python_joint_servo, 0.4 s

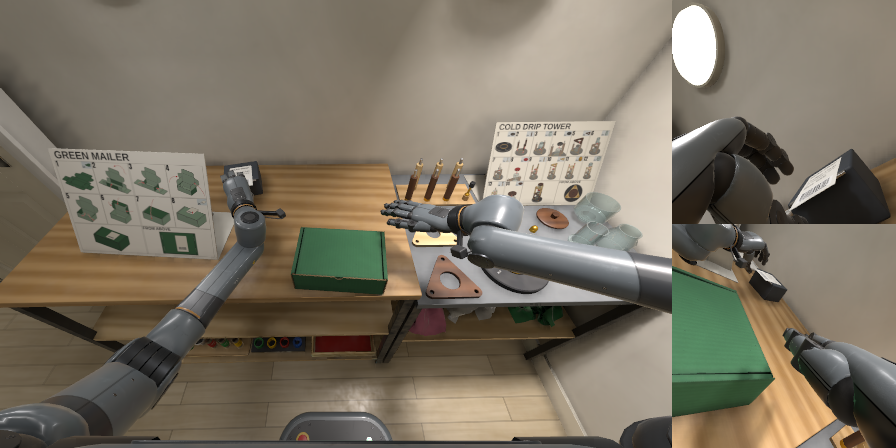R joints 39 83 -65 122 56 -22 23, 539 -197 913, 12 12 -99, 74 65 17, 28, tips 58 103 74, 33 142 97, 6 153 101, -22 144 97. L joints 22 21 -23 65 -68 -45 102, 738 298 906, 68 35 -65, -57 -31 -76, 42, tips 17 -16 124, 26 -74 125, 6 -76 125, -15 -74 121. Torso joints 683. Base. Head 0 49. Camera 129 0 1435, 66 0 -75, 0 -100 0
right.servo_j([0.678, 1.455, -1.132, 2.137, 0.972, -0.387, 0.400])
right.gripper.move(0.028)
right.move_thumb(0.058, 0.103, 0.074)
right.move_index(0.033, 0.142, 0.097)
right.move_middle(0.006, 0.153, 0.101)
right.move_ring(-0.022, 0.144, 0.097)
left.servo_j([0.382, 0.367, -0.406, 1.143, -1.182, -0.783, 1.786])
left.gripper.move(0.042)
left.move_thumb(0.017, -0.016, 0.124)
left.move_index(0.026, -0.074, 0.125)
left.move_middle(0.006, -0.076, 0.125)
left.move_ring(-0.015, -0.074, 0.121)
torso.move(0.683)
base.move(0.000, 0.000, 0.000)
head.move(0.001, 0.850)

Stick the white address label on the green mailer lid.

right.servo_j([0.679, 1.455, -1.132, 2.136, 0.973, -0.386, 0.400])
right.move_middle(0.006, 0.154, 0.101)
right.move_ring(-0.022, 0.144, 0.098)
left.servo_j([0.455, 0.373, -0.426, 0.989, -1.230, -0.745, 1.906])
left.gripper.move(0.029)
left.move_thumb(0.017, -0.024, 0.124)
left.move_index(0.026, -0.069, 0.125)
left.move_middle(0.006, -0.068, 0.125)
left.move_ring(-0.015, -0.069, 0.121)
